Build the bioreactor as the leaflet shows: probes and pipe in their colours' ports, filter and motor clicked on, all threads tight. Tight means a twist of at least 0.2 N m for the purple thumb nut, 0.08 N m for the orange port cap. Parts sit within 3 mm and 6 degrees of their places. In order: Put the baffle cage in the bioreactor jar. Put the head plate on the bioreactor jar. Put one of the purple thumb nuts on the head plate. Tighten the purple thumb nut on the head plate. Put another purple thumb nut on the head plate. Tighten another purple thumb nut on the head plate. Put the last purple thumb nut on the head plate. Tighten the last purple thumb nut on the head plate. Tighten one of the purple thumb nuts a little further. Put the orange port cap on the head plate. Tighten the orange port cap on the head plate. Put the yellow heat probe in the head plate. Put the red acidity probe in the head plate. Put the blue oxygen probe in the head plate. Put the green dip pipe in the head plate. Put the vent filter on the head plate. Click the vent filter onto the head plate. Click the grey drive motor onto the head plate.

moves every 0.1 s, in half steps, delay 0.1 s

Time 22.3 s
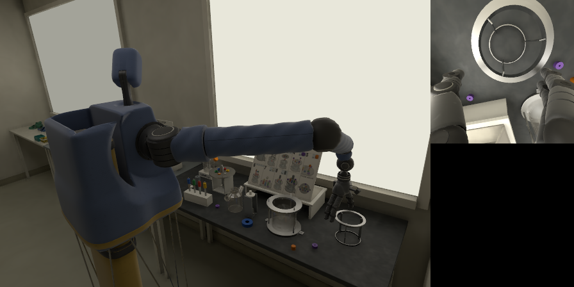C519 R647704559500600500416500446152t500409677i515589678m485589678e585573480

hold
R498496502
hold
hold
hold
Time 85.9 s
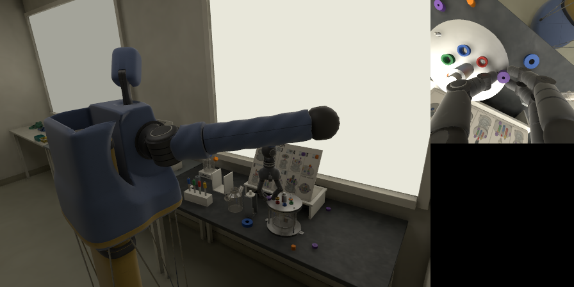C519 R560690581500600501403500526016t500480676i515519678m485517678e585564483

R495498495500598500500
R495496495500596500500e500510490
R494498497500594500500
R494498497500596500500
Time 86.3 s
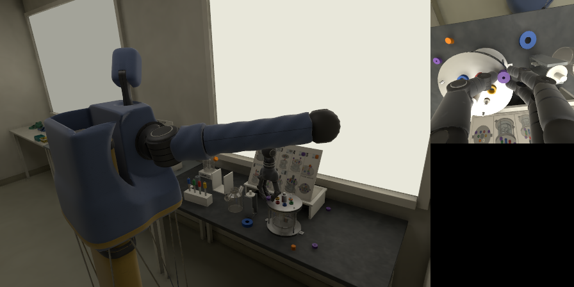C519 R560690580500600501445499584016t500480676i515519678m485518678e585566482

R494498497500594500500e501510494
R492498499500594500500
R492498499500594500500
R494498499500594500500e501512496
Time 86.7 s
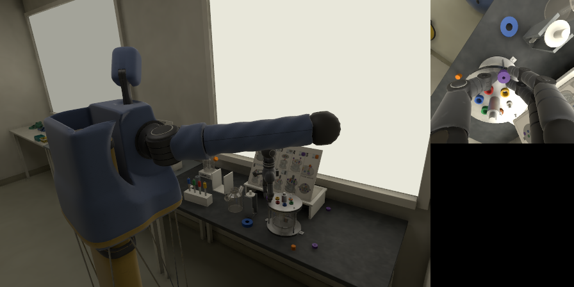C519 R560690580501600501512499599016t500480676i515519678m485518678e585568482

R494498499500594502500
R494498501500592500500
R494498501500590500500e498510500
R494498501500562500500
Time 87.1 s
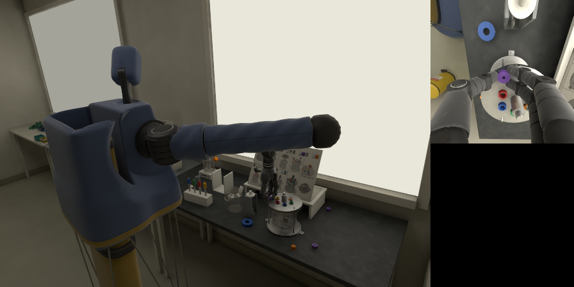C519 R559690580501600501573499568016t500481676i515519678m485518678e586570481

R494496499500524500500
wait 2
Rt500507497i500493498m500494498
R496496499t500503499i500497499m500497499
R496492499500488500500t500499500i500501500m500501500
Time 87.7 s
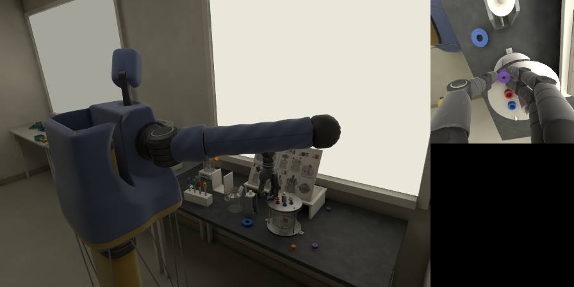C519 R559690580500600501585499553016t500481676i515520678m485518678e585570481

R496490499500472500500t500498500i500502500m500502500
R496488499498444500500t500497500i500502500m500503500
R498488500498420500500t500496500i500502500m500503500e500490500
R500492500500408500500t500498500e499488496
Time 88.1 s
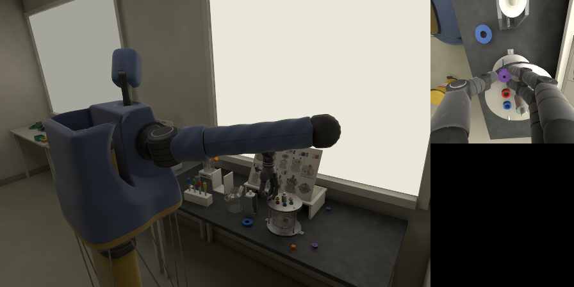C519 R559689580500600501571499570020t500479676i515522679m485520678e585570481

R500494500500406500500e499492496
R500496500500404500500
R500496500500406500500m500501500e498494498
R500496500500406500500t500499500i500500499
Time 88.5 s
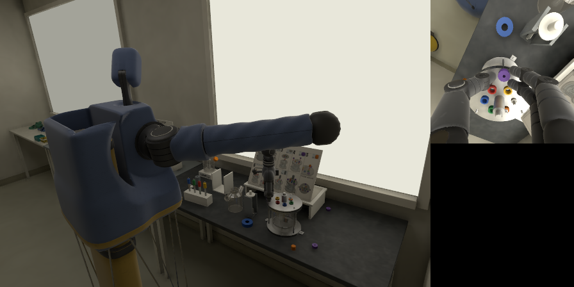C519 R560688580500600501509499600024t500476676i515524679m485522678e585567481

R498496502500404500500e498490500
R498496502500406500500
R500496502500404500500
R500496502500404500500e500496502
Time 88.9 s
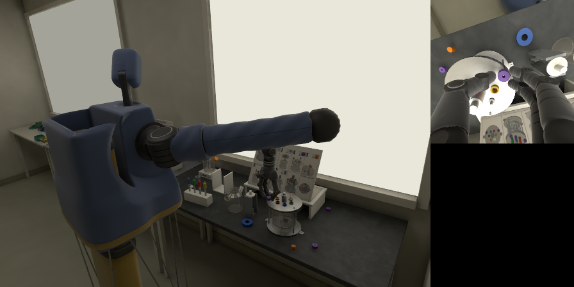C519 R560688580500600501435499576025t500476676i515523678m485523678e585565482

R498498502500406500500
R497498504500404498500e499490506
R498498502500404498500
R498496502500404500500e497488504
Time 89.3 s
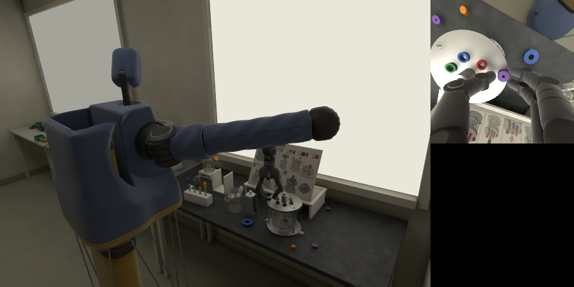C519 R560688580500600501403500524025t500476676i515523678m485523678e585563483

R496496501500404500500
R495496503500406500500
R495498503500404500500e499494506
R495498503500404500500
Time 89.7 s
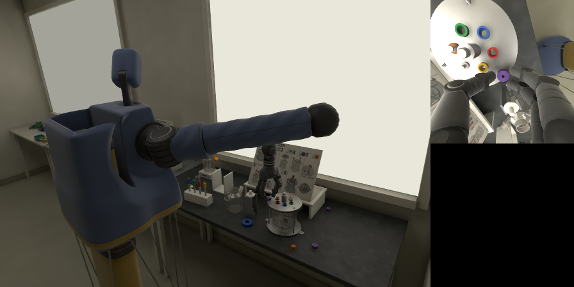C519 R560688581500600501411500454025t500476676i515523678m485523678e585561484

R494496501500404500500
R494496499500406500500e498490502
R494496501500406500500
R494496501500404500500
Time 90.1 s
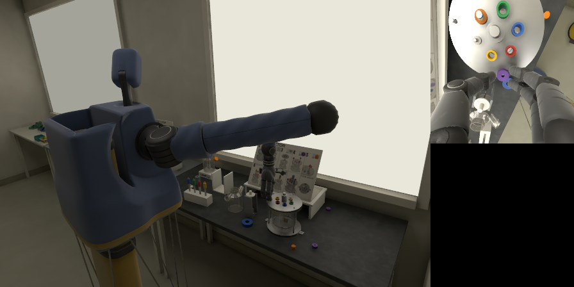C519 R560688581500600500463500407025t500476676i515523678m485523678e584558485

R494498499500406500500e500494500
R496498499500404500500
R496496499500406500500e498488502
R494496499500404500500
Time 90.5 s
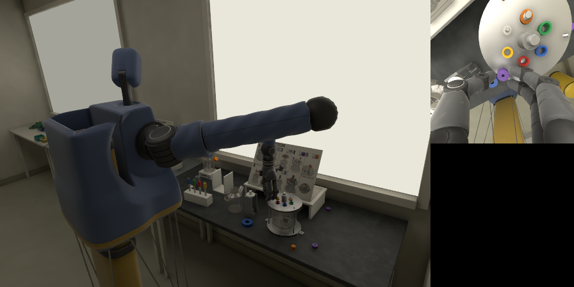C519 R559688581500600500532500405025t500476676i515523678m485523678e584556487

R494498499500404500500
R496502497500406500500e500496500
R496504497500406500500
R496504497500404500500e498490500
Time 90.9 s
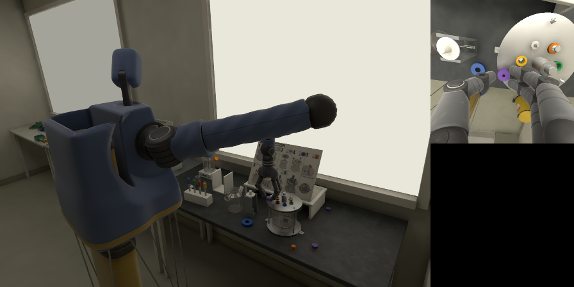C519 R559688581500600500587500450025t500476676i515523678m485523678e584554488

R496506497500404500500
R498502500500426500500
R498500498500466500500
R498498500500492500500
